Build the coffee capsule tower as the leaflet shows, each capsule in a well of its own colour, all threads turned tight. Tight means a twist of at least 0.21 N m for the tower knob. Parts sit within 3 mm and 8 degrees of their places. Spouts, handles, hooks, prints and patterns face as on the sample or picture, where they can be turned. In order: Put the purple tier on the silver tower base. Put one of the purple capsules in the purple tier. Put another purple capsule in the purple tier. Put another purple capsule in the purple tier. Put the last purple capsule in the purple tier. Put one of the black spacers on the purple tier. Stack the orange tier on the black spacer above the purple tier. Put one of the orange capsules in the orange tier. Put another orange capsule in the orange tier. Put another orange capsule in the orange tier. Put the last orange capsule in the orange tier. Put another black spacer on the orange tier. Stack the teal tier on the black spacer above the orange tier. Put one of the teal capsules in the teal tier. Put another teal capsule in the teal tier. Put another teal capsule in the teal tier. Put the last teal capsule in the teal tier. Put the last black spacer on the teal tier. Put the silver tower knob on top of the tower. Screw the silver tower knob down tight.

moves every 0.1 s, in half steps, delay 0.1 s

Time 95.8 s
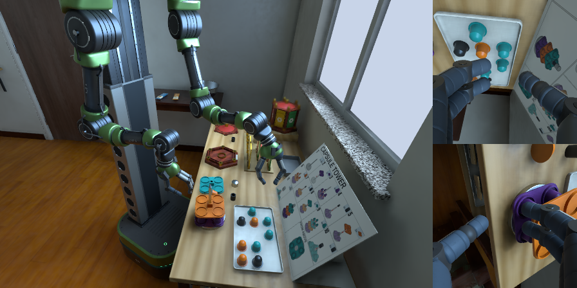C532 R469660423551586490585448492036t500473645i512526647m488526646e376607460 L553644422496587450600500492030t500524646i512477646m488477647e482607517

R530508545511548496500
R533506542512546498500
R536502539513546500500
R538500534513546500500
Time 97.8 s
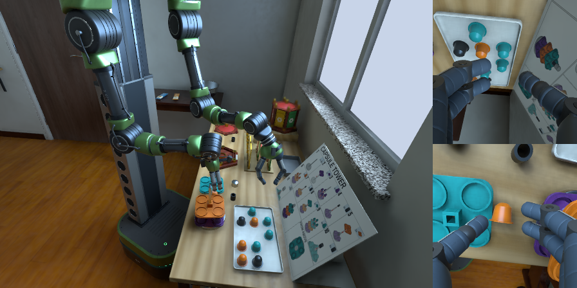C532 R501663436515599493520490402036t500473645i512526647m488526646e412612446 L553644422496587450600500492030t500524646i512477646m488477647e482607517

hold
hold
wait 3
L497500499
hold
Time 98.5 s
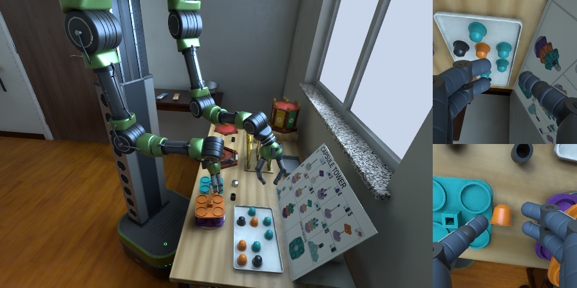C532 R501664435514599496519493402036t500473645i512526647m488526646e414612445 L553644422496587450600500492030t500524646i512477646m488477647e482607517

hold
hold
R499510503503504501500
R499522503504506501500
R499536503504506501500
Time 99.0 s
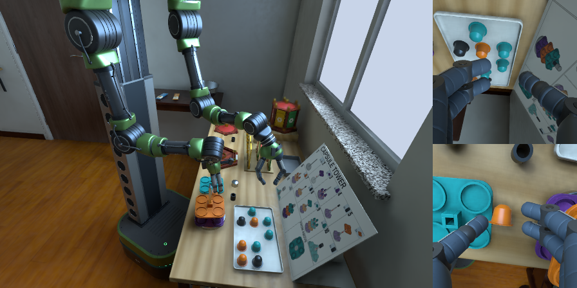C532 R501664435514599496519494402036t500473645i512526647m488526646e414612445 L553645422496587450600500492030t500524646i512477646m488477647e482607517

R499546503504506499500
R497544503
R497536503502502499500
hold
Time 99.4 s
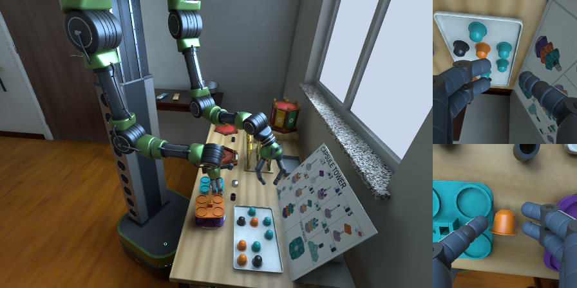C532 R501671435513599498515496401036t500473645i512526647m488526646e414612445 L553645422496587450600500492030t500524646i512477646m488477647e482607517

hold
R500504500
hold
hold
R500504500t500503500i500496500m500497500
